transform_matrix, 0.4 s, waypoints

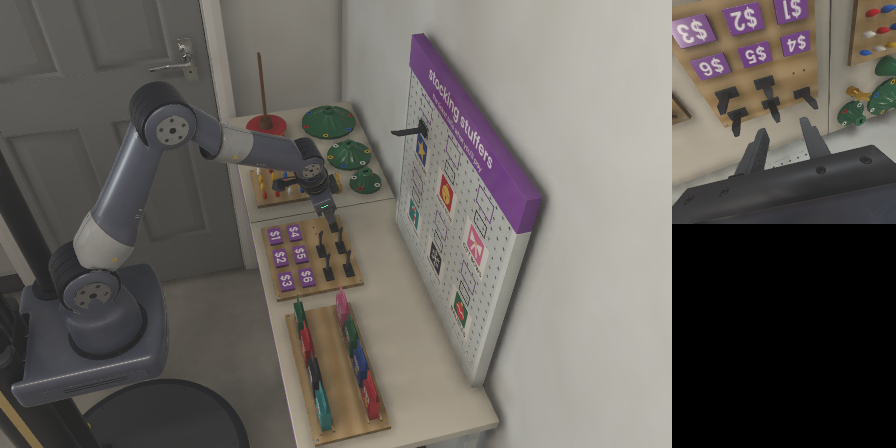R 592 177 148, 27 21 -94, -6 98 20, 44. Base. Camera 335 -869 1177, 18 68 -71, 97 -26 0
matrix: -0.962 -0.058 0.267 0.592 -0.001 0.978 0.207 0.177 -0.274 0.198 -0.941 0.148; gripper: 0.044
base: 0.000 0.000 0.000

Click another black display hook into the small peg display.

matrix: -1.000 0.026 0.006 0.573 0.026 1.000 0.001 0.179 -0.006 0.001 -1.000 0.100
